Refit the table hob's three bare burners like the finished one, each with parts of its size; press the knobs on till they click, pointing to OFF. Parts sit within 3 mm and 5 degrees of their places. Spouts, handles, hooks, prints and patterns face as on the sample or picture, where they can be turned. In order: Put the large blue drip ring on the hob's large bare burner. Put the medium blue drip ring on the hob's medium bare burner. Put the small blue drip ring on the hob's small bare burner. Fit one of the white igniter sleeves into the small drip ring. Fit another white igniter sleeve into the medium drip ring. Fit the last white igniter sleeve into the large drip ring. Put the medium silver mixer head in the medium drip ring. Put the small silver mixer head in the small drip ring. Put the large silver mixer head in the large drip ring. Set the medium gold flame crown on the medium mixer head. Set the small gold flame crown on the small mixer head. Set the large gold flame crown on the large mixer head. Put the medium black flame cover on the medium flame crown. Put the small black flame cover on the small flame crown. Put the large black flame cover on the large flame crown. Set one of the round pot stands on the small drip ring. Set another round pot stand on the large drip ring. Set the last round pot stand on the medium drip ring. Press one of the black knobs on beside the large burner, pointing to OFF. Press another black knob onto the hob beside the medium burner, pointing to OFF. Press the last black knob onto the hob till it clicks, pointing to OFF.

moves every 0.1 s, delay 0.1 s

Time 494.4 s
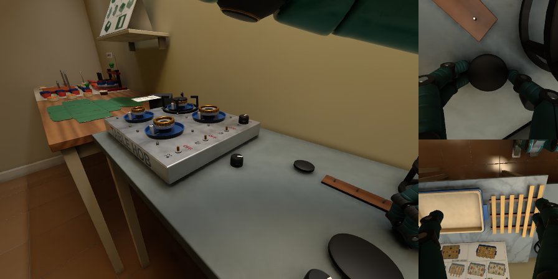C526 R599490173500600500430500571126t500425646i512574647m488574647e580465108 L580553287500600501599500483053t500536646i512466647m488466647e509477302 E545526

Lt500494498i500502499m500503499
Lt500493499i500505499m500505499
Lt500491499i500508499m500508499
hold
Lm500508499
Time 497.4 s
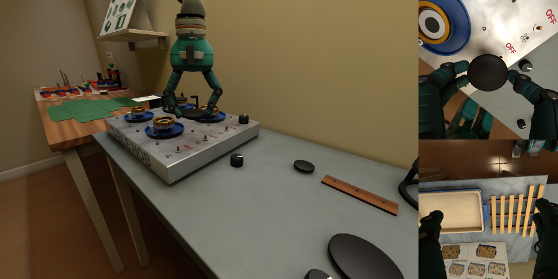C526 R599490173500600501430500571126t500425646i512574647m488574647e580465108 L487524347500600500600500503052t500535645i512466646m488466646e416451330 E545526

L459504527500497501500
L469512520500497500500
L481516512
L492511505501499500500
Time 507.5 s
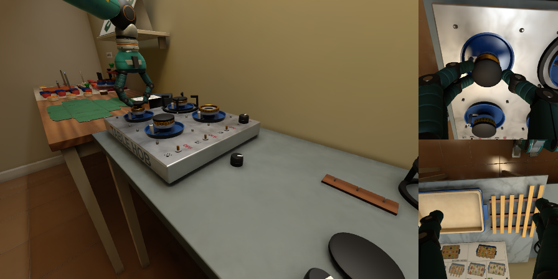C526 R599489173500600500430500571126t500425646i512574647m488574647e580465109 L438528389500600500571500571038t500527645i512473647m488472647e405451325 E545526

L498503501
L498505500
L499505500
L500505500
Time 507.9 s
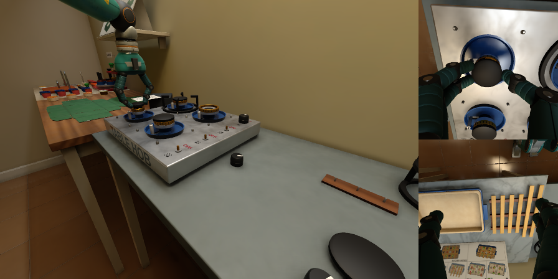C526 R599489173500600500430500571126t500425646i512574647m488574647e580465109 L438530389500600500571500571038t500527645i512473647m488472647e405451325 E545526

L500504500
L500503500
hold
hold
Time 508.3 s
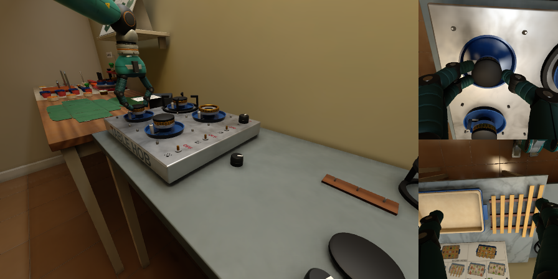C526 R599489173500600500430500571126t500425646i512574647m488574647e580465109 L438531389500600500571500571038t500528645i512473647m488472647e405452326 E545526

Lt500493499i500505499m500506499
L500499500t500498500i500502500m500502500
Lt500501500i500499500m500499500
L500498500t500502500i500498500m500498500
L500495500t500503500i500496500m500497500
L501491499t500504500i500495500m500496500
L505485495500499500500t500512500i500489500m500489500
L512480489t500519500i500482500m500482500
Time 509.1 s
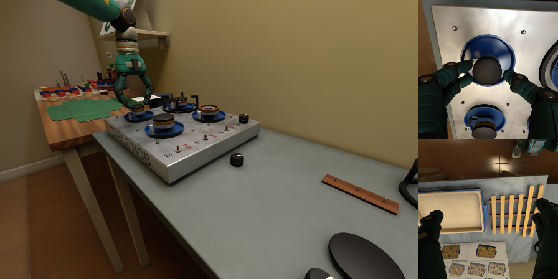C526 R599489173500600500430500571126t500425646i512574647m488574647e580465109 L438529389500600500571500571045t500531646i512469647m488469647e405451325 E545526

L522483478500498500500t500519500i500482500m500482500
L531488469500497500500
L536493464m500494499
L537494464500498500500
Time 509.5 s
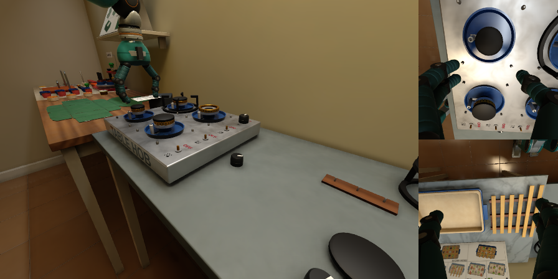C526 R599489173500600500430500571126t500425646i512574647m488574647e580465109 L447522380500600500568500573083t500551646i512451647m488450647e402448323 E545526

L538496463500497500500
L538497463499497500500
L538500463499498500500i500499500
L538502463499498500500
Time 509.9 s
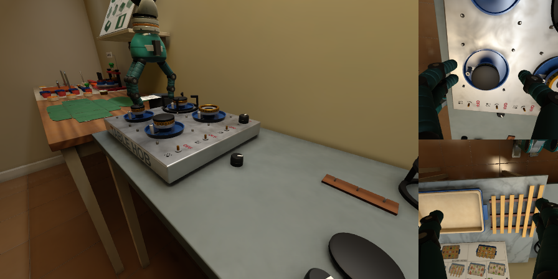C526 R599489173500600500430500571126t500425646i512574647m488574647e580465109 L463520364500600501566500575087t500553646i512449647m488448646e403447323 E545526

L538504463500498500500e518501510
L538506463500497500500
L538507463
L537508463499498500500
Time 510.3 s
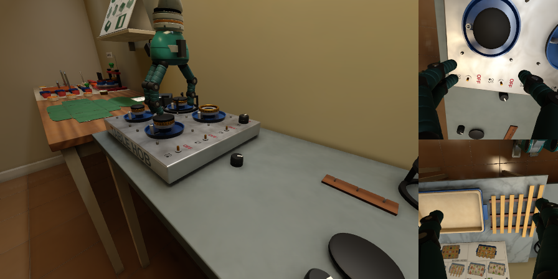C526 R599489173500600500430500571126t500425646i512574647m488574647e580465108 L480522348499600501563500578088t500553646i512448647m488448646e410448327 E545526

L537507463500497499500
L537508463500497499500
L538509463500498500500e539506511
L538509464500498500500
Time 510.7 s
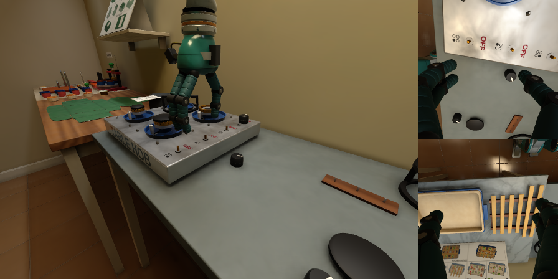C526 R599489173500600500430500571126t500425646i512574647m488574647e580465108 L496525332500600500560500580088t500553646i512448647m488448646e423451333 E545526

L537509464500497500500
L536511464
L537511464500498499500
L538511464500497499500e548509498
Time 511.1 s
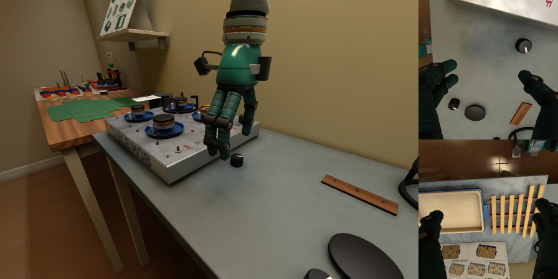C526 R599490173500600500430500571126t500425646i512574647m488574647e580465108 L512530316499600500558500582088t500553646i512448647m488448646e443455336 E545526

L537511464
L537511463500498500500
L537512464500497500500
L537513464500497499500
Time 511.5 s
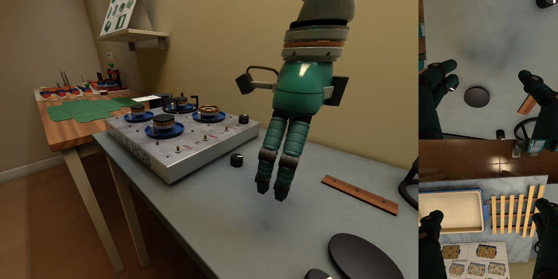C526 R599490173500600500430500571126t500425646i512574647m488574647e580465108 L528535300499600500555500584088t500553646i512448647m488448646e464460334 E545526

L535515465500498499500
L532517468500498499500
L524520477500498499500e529512483
L514520486500498500500
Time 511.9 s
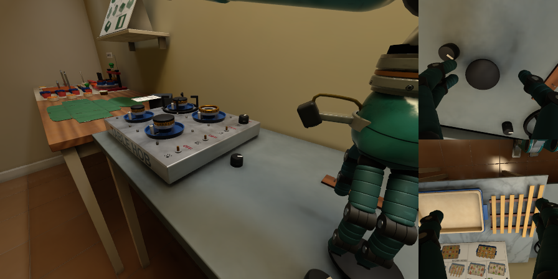C526 R599490173500600500430500571126t500425646i512574647m488574647e580465108 L544541285500600500551500586088t500553646i512448647m488448646e484467326 E545526

L506512494
L501505498
hold
hold
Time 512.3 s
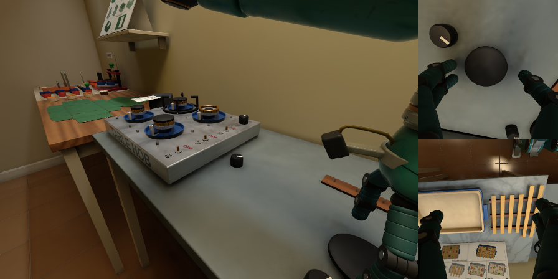C526 R599490173500600500430500571126t500425646i512574647m488574647e580465108 L548547281499600500550500587088t500553646i512448647m488448646e489470322 E545526

L501509499t500497500i500503500m500503500
L501517498i500502500
L500516498i500502500
L501509500t500498500m500502500
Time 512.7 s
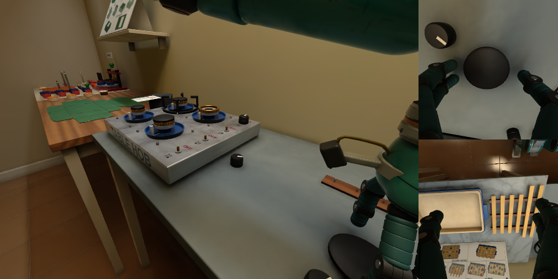C526 R599490173500600500430500571126t500425646i512574647m488574647e580465108 L548551281500600500550500587084t500551646i512450647m488450646e489472322 E545526

L501504501500500499500t500495500i500504500m500505500
Lt500501500i500501500m500502500
L499500500t500497500i500504500m500504500
Lt500502500i500499500m500498500
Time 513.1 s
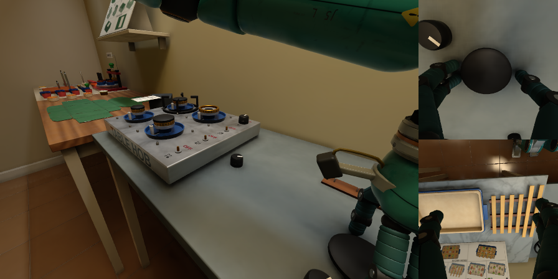C526 R599490173500600500430500571126t500425646i512574647m488574647e580465108 L548553281500600500550500587078t500548646i512452647m488453646e489474322 E545526

Lt500498500i500503500m500504500
Lt500490500i500511500m500512500
L499500499t500489500
Lt500490500i500510500m500499500
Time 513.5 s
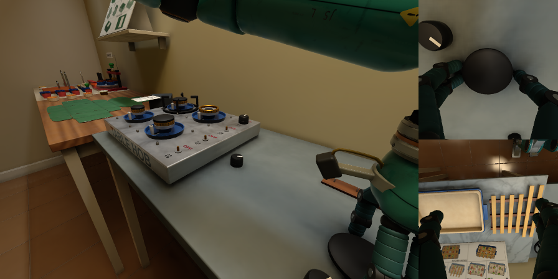C526 R599490173500600500430500571126t500425646i512574647m488574647e580465108 L548553281500600500550500587068t500544646i512458647m488459647e489474322 E545526

L500500500t500498500i500499500m500501500
Lt500495499i500501499m500505499
Lt500492499i500505499m500509499
Li500507499
L500500500t500491499i500508499m500510499
hold
Li500507500
L500498501m500509500
L498487504500499500500
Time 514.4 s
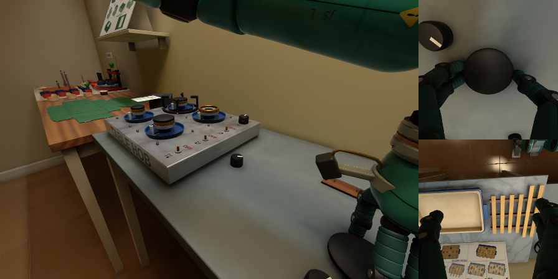C526 R599490173500600500430500571126t500425646i512574647m488574647e580465108 L548553281500600500550500587066t500543646i512459646m488459646e489474322 E545526

L496476510
L490473523500498500500
L484476535500497500500
L480480544500497500500
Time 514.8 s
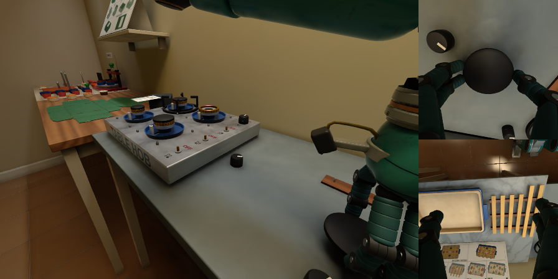C526 R599490173500600501430500571126t500425646i512574647m488574647e580465108 L546545286500600500548499588066t500543646i512459647m488459647e485469325 E545526

L479482547499497501500
L478484548499497501500
L479485548500497500500
L479486548501497500500
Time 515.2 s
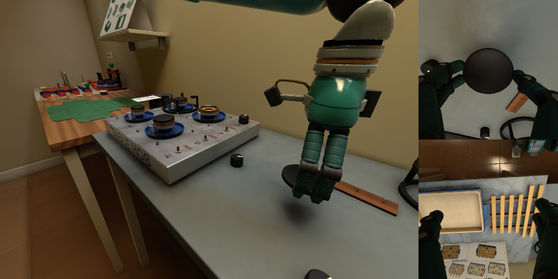C526 R599490173500600501430500571126t500425646i512574647m488574647e580465108 L537537305500600499544500590066t500543646i512459647m488459647e468463332 E545526

L478487548500497500500e469488506
L478487549500497500500
L479487549500497500500
L478488548500497501500
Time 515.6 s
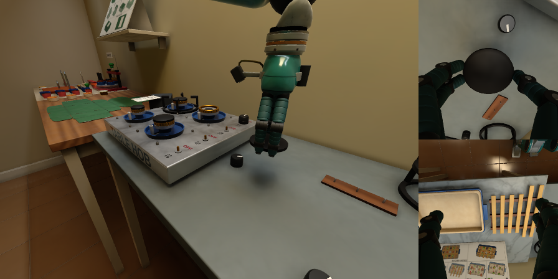C526 R599490173500600501430500571126t500425646i512574647m488574647e580465108 L527531327501600500540500592066t500543646i512459647m488459647e454459335 E545526

L478489549501497501500
L478490549501497500500
L478491549500497500500
L478492549500497500500
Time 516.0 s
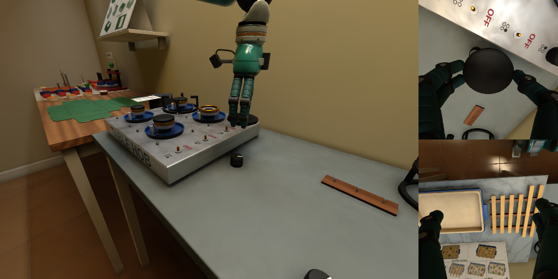C526 R599490173500600500430500571126t500425646i512574647m488574647e580465108 L517527348500600500536500593066t500543646i512459647m488459647e445457336 E545526

L478492550500497500500
L478494550501497500500
L478496549501496500500
L479500548501496500500
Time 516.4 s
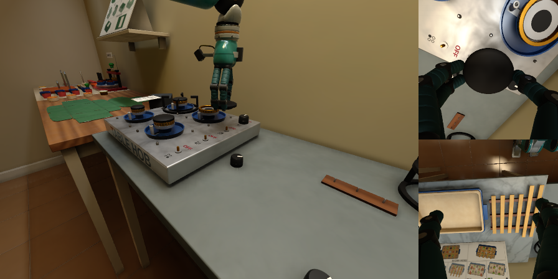C526 R599490173500600500430500571126t500425646i512574647m488574647e580465108 L508524370500600500532500595066t500543646i512459647m488459647e441457336 E545526

L481504545501497500500
L486512534501498500500
L491516521501498500500
L495512509500498501500
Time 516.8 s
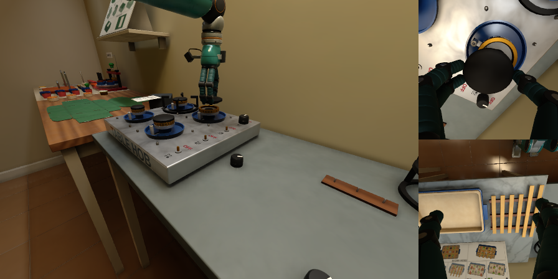C526 R599490173500600500430500571126t500425646i512574647m488574647e580465108 L500526388501600500527500596066t500543646i512459647m488459647e446461336 E545526

hold
L500499500501500500500
hold
L500500500
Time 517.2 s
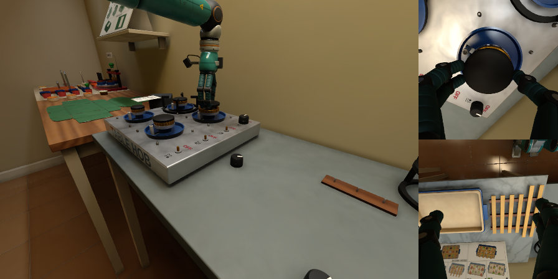C526 R599490173500600500430500571126t500425646i512574647m488574647e580465108 L498529390500600500526500597066t500543646i512459647m488459647e447463336 E545526

hold
hold
L499501501
L499503502500500499500
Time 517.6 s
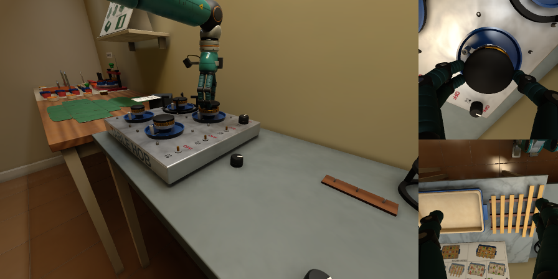C526 R599490173500600500430500571126t500425646i512574647m488574647e580465108 L498529391500600500526500597066t500543646i512459647m488459647e447463336 E545526

L499504501
L499505500
L500505500
L500504500
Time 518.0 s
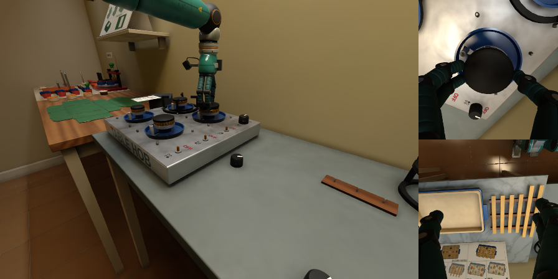C526 R599490173500600500430500571126t500425646i512574647m488574647e580465108 L498531391501600500526500597066t500543646i512459647m488459647e447464336 E545526

hold
L500500500
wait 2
Lt500495500i500503500m500504500
Lt500501500i500501500m500501500
L500499500t500502500i500498500m500499500
L500498500t500502500i500497500m500497500
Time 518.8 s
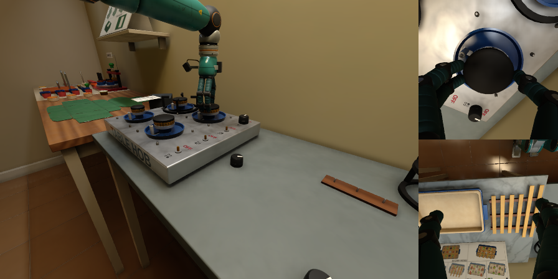C526 R599490173500600500430500571126t500425646i512574647m488574647e580465108 L498532391501600500526500597068t500545646i512459647m488459647e447464336 E545526

L500495501t500503500i500496500m500496500
L500492500t500507500i500492500m500491500
L502489499500499500500t500515500i500484500m500484500
L504487498t500521500i500478500m500478500
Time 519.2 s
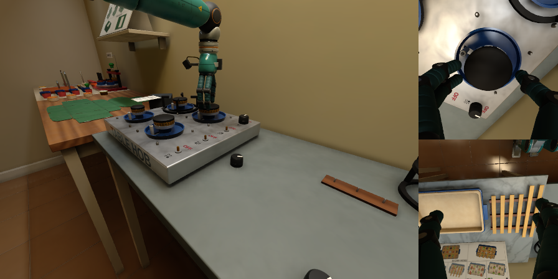C526 R599490173500600500430500571126t500425646i512574647m488574647e580465108 L498529391501600500526499597080t500550646i512453647m488452647e447464336 E545526

L507485496500498500500t500523499i500476499m500476499
L510484493500496500500t500523495i500474493m500474493
L515485490500496500500t500524489i500475488m500475488
L519486487500497500500t500517490e509490499
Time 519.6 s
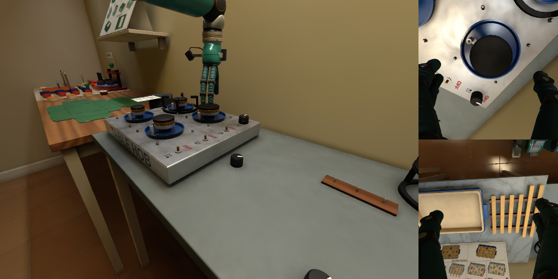C526 R599490173500600500430500571126t500425646i512574647m488574647e580465108 L502523389501600500521499598126t500578643i512423644m488422644e448461336 E545526

L522487486499497500500e511490498
L522488486500496500500t500505496
L522491485500496501500t500502498m500499499
L523489486500497500500
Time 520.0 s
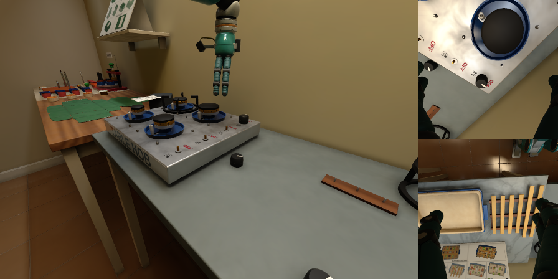C526 R599490173500600500430500571126t500425646i512574647m488574647e580465108 L511517383501600500516500599126t500592634i512409636m488409636e452457336 E545526

L523490485500497500500
L523491485500496500500
L523491485500496500500
L523491486500497500500
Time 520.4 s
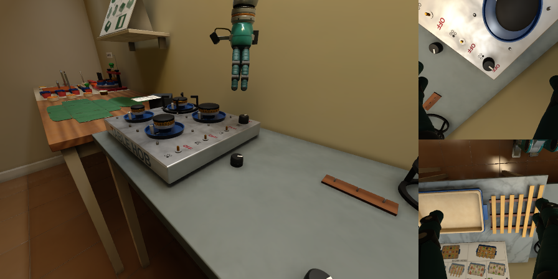C526 R599490173500600500430500571126t500425646i512574647m488574647e580465108 L521513376501600500511500599126t500593634i512409635m488409635e458455335 E545526

L523491486500497500500
L523491485500496500500
L523492484499496500500
L523493485500497500500
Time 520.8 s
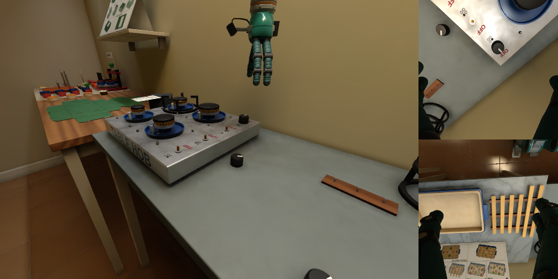C526 R599490173500600500430500571126t500425646i512574647m488574647e580465108 L531509370500600500506500600126t500593634i512409635m488409635e465453333 E545526

L524493485500497500500
L524494485500496500500
L524494485500496500500
L523494485500497500500
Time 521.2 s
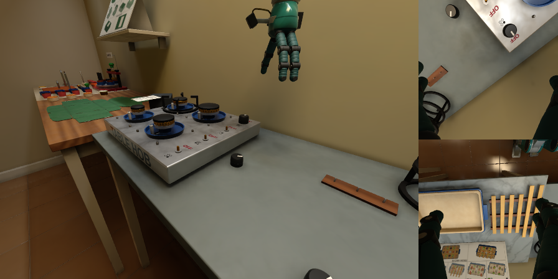C526 R599490173500600500430500571126t500425646i512574647m488574647e580465108 L541506363500600500500500600126t500593634i512409635m488409635e474452330 E545526

L522496485500497500500
L521498486500497500500
L518502489500497500500
L513506492500496500500
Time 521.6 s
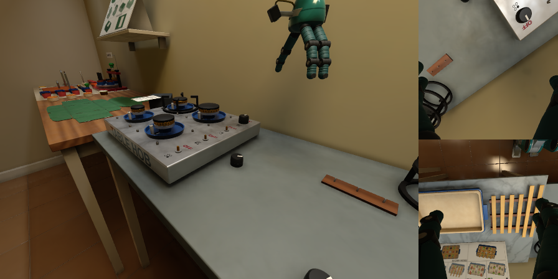C526 R599490173500600500430500571126t500425646i512574647m488574647e580465108 L551505357500600500496500600126t500593634i512409635m488409635e483452325 E545526

L508509495500497500500
L505510497500497500500
hold
L501502499
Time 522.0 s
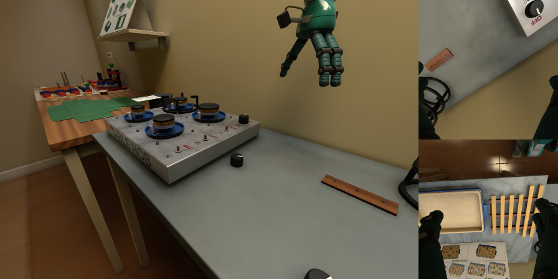C526 R599490173500600500430500571126t500425646i512574647m488574647e580465108 L554509355500600500491500600126t500593634i512409635m488409635e487454323 E545526

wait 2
B500500499
B499496491
B498490475
B496484458
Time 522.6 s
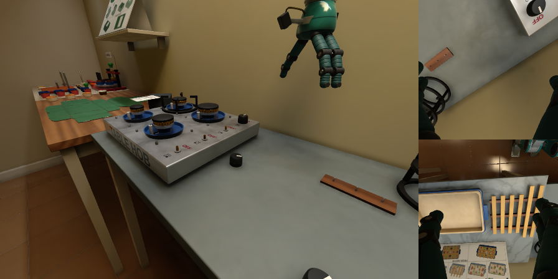C526 R599489173500600500430500571126t500425646i512574647m488574647e580465108 L554509355500600499491501600126t500593634i512409635m488409635e487454323 E545526

B495479445
B494475437
B493474434
B493476437
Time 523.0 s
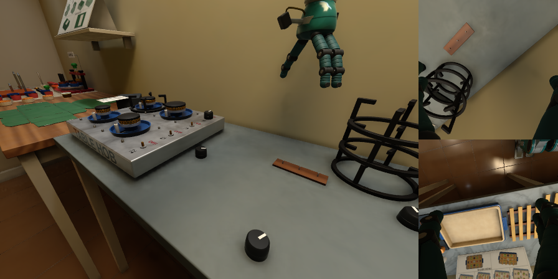C526 R599490173500600500430500571126t500425646i512574647m488574647e580465108 L554509355500600499491501600126t500593634i512409635m488409635e487454323 E545526

B494479445
B496484458
L499501502 B498490474
L499501503500500499500
